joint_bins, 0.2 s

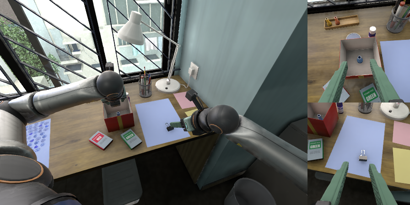R joints 72 6 -78 92 -127 62 28, 472 159 142, 36 57 -74, 84 -54 0, 43. L joints 36 72 -31 131 -139 108 89, 410 423 177, 41 50 -76, 77 -63 0, 46. Torso joints 278. Camera 111 45 557, 64 41 -65, 53 -85 0

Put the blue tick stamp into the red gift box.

done
